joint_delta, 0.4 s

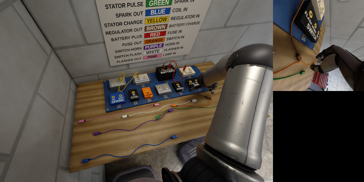R joints 131 33 -22 89 71 34 -98, 427 -574 80, -39 -51 -77, 80 -61 0, 14, tips 13 21 105, 13 59 106, 5 36 62, -8 34 55. Torso joints 797. Base. Head -14 52. Camera 125 -22 613, 60 -15 -78, -25 -97 0

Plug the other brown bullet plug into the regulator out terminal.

R466510513486473500534501t500500500i501500500m500500499r500500499 B500500500
